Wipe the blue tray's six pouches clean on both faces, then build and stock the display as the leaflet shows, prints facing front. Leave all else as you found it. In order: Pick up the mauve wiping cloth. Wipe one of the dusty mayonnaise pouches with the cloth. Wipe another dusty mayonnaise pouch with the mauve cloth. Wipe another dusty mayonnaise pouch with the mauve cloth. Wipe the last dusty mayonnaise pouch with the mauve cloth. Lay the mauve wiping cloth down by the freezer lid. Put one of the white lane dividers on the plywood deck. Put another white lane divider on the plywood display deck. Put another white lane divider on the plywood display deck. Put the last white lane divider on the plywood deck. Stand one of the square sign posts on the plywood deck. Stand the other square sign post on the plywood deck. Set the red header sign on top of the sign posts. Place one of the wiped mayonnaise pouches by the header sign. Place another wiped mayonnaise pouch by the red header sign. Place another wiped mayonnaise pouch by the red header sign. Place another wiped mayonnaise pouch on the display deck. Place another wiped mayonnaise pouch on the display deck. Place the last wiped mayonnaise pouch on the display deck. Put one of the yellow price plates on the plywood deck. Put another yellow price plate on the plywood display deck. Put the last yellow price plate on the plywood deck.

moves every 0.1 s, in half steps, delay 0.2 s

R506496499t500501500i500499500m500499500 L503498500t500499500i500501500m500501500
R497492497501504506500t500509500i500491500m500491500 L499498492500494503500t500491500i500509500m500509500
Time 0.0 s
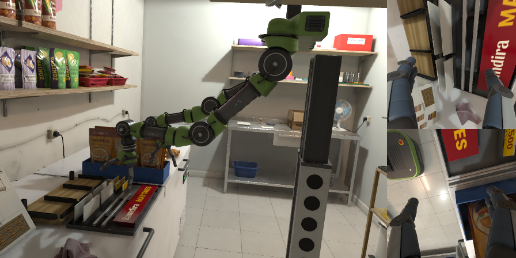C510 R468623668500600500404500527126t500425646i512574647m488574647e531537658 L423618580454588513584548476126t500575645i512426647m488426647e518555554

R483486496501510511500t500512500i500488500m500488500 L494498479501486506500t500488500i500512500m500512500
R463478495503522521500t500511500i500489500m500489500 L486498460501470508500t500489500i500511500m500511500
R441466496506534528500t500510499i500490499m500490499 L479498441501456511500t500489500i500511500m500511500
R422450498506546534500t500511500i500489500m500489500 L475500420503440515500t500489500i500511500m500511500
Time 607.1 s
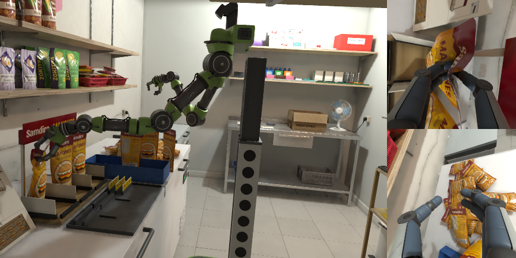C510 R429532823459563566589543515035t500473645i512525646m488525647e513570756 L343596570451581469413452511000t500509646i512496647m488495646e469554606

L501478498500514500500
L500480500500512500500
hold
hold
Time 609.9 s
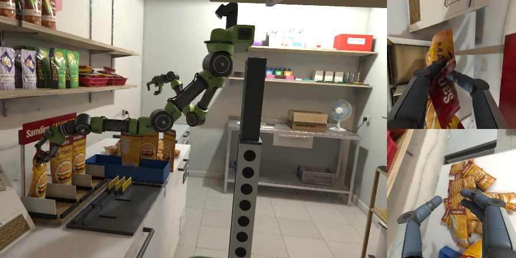C510 R429532823459563566589543515035t500473645i512525646m488525647e513570756 L343597569449582473414453519000t500492636i512488651m488486649e469554604

Lt500498501i500525487m500523489
Lt500509505i500514492m500512492
Lt500520508i500498495m500497495
Lt500529511i500489497m500490497
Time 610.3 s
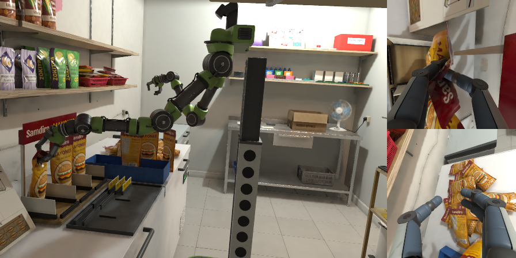C510 R429532823459563566589543515035t500473645i512525646m488525647e513570756 L343597569449582473414453519000t500492635i512487651m488487650e469554604

Lt500532512i500488497m500489498
Lt500529506i500488499m500488500
Lt500513501i500492498m500490500
Lt500502500i500495499m500491501
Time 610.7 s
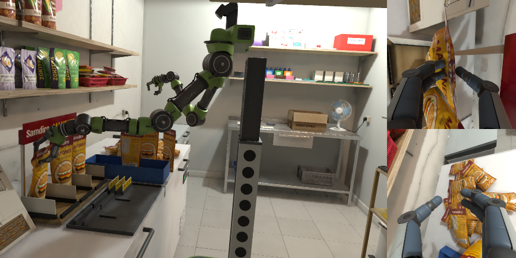C510 R429532823459563566589543515035t500473645i512525646m488525647e513570756 L343597569449582473414453519027t500523646i512478646m488480645e469554604

Lt500496499i500497500
Li500499501m500495502
Lt500498500i500501501
Li500502501m500497502
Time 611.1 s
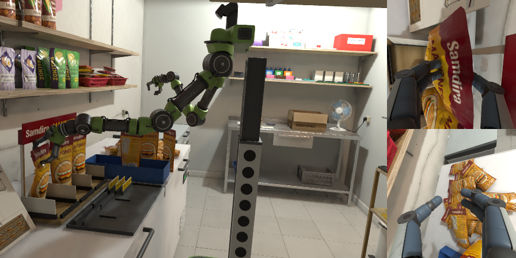C510 R429532823459563566589543515035t500473645i512525646m488525647e513570756 L343597569449582473414453519035t500525646i512473645m488475645e469554604

Lt500499500i500503501
Li500503501m500498502
Li500504501m500498502
Li500504500m500498502
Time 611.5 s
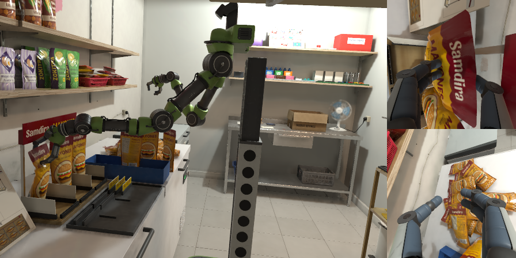C510 R429532823459563566589543515035t500473645i512525646m488525647e513570756 L343597569449582473414453519033t500524646i512474647m488475646e469554604

Lm500498502
Lt500496500i500505500m500502501
L503506500499500494500t500497499i500504499m500502499
L504506498496498489500t500489496i500509497m500508497
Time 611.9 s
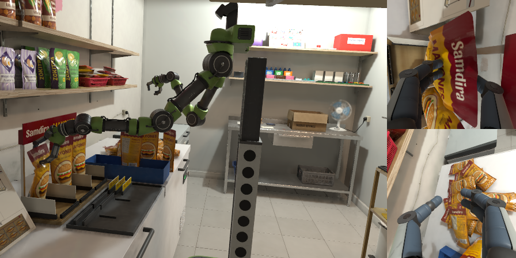C510 R429532823459563566589543515035t500473645i512525646m488525647e513570756 L343597569449582473414453519027t500523646i512478647m488479647e469554604

L504506498497496485500t500482493i500514495m500513496
L506506499497496482500i500513496m500511497
L506506499497496482500t500505503i500498502m500496503
L506504499497496482500t500506504i500498502m500496503
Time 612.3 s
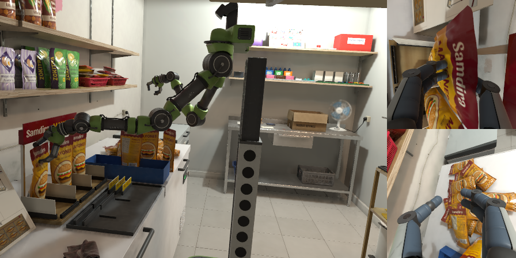C510 R429532823459563566589543515035t500473645i512525646m488525647e513570756 L343598569456585471410460519003t500509640i512488644m488490643e467551604

L506504499497494482500t500501502i500501501m500499502
L504506498497494482500t500497500i500503500m500500501
L504506498497496482500t500498500i500502500m500499501
L504508498496496483500
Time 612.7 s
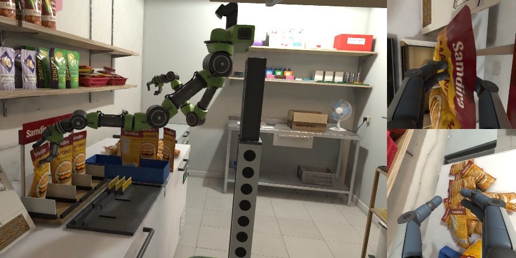C510 R429532823459563566589543515035t500473645i512525646m488525647e513570756 L344598569466589469406470517007t500512644i512487645m488489644e463548605

Lt500501501
L503504500498498493500i500500501m500497502
Lt500501501i500499501
Lt500499500i500501500m500498502
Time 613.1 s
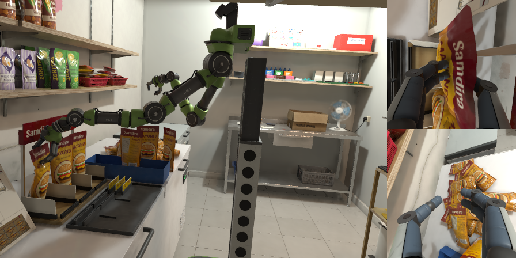C510 R429532823459563566589543515035t500473645i512525646m488525647e513570756 L344599569473590466404477515009t500514645i512486646m488489644e460544605

Lt500493497i500506498m500503500
Lt500486493i500512495m500509497
Lt500482491i500515494m500512496
hold
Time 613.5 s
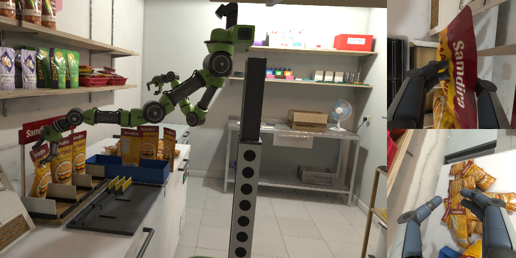C510 R429532823459563566589543515035t500473645i512525646m488525647e513570756 L344599569474590466404478515002t500509643i512489645m488492644e460544605

hold
Lm500509497
hold
hold
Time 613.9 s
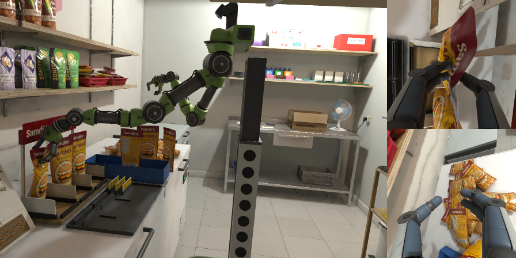C510 R429532823459563566589543515035t500473645i512525646m488525647e513570756 L344599569474590466404478515000t500506642i512493644m488493644e460544605

hold
hold
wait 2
L504488498
L504476498500502500500
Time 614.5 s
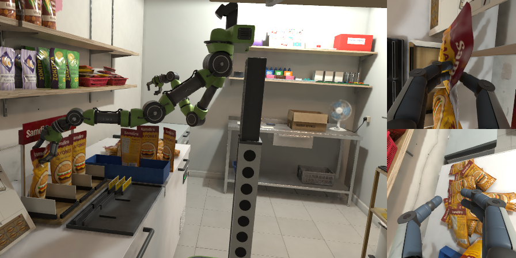C510 R429532823459563566589543515035t500473645i512525646m488525647e513570756 L344599569474590466404478515000t500506642i512494644m488493644e460544605

L504464498500504500500i500509497
L504458498500506500500
L504454498i500509496m500510496
L506456499500504503500t500488494
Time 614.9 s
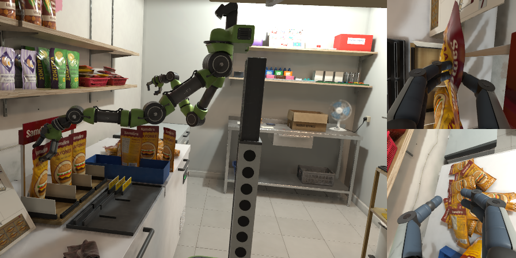C510 R429532823459563566589542515035t500473645i512525646m488525647e513570756 L345596569474591467404478517000t500506642i512493644m488493644e461545605

L506466499t500487494
L506474502i500509496
Li500510496m500511495
Lt500486493
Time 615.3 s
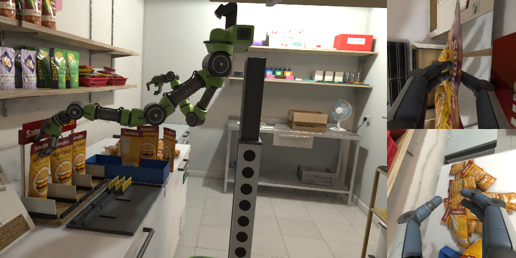C510 R429532823459563566589542515035t500473645i512525646m488525647e513570756 L345591569473591468404478518000t500507643i512494644m488493645e462546604

L504488501
hold
Li500510495m500512495
Lt500485492
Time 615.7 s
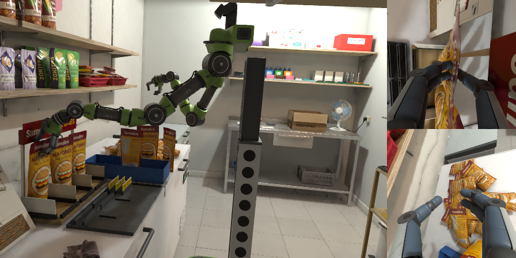C510 R429532823459563566589542515035t500473645i512525646m488525647e513570756 L345590569473591468404478518000t500507643i512494644m488493645e462546604

hold
Li500510496
hold
L503496503
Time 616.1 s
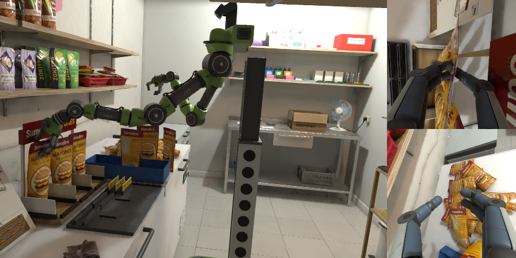C510 R429532823459563566589542515035t500473645i512525646m488525647e513570756 L345590569473591468404478518000t500507644i512494644m488493645e462546604

L500502503499498504500
L497510503501498506500
L497514503501498506500
L499516504501498506500i500510496
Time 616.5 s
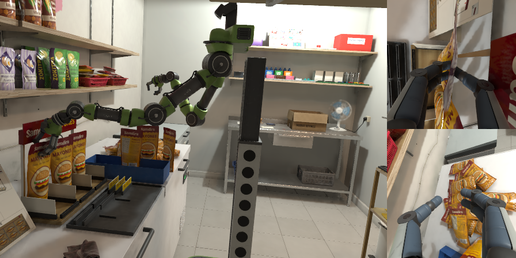C510 R429532823459563566589542515035t500473645i512525646m488525647e513570756 L344592569472590467404476518000t500507644i512494644m488493645e462546605

L500516503
L497514503501500506500i500511495
L496510502502500510500
L494502501501500511500
